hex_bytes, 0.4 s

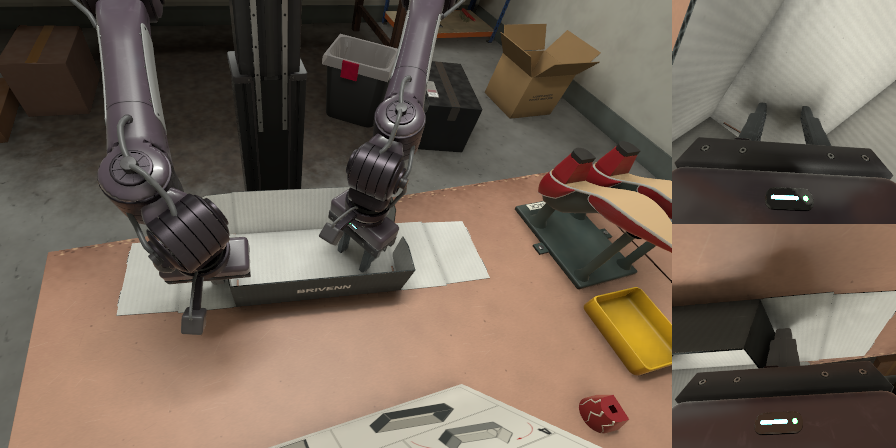R -134 523 302, -5 95 30, -99 0 -17, 0. L 92 545 375, 0 100 0, -70 0 71, 45. Base. Camera 559, 8 77 63, 99 -11 0

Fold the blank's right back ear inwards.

7E05CB7D1801ABB802FFF80080080080080080096A800800800
